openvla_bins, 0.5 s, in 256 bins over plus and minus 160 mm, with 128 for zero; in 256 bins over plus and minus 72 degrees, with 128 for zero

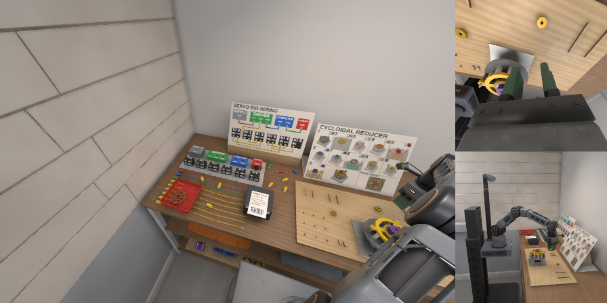R 663 192 587, 0 75 66, 99 -11 12, 34. Base. Head 18 42. Camera 697, 0 -74 -67

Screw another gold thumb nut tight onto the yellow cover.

145 158 203 128 114 116 92 128 128 128 128 128
